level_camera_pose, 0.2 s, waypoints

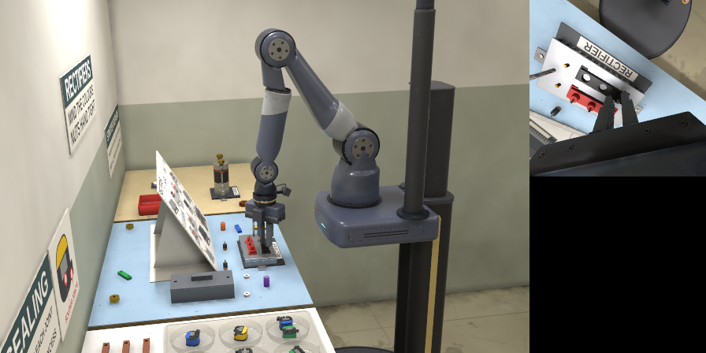R -15 714 1571, -1 100 0, 85 1 -52, 15. Base. Camera 771, -1 31 95, 100 2 0
R496678643499600500585501448015 B500500500

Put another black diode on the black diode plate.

R496677643
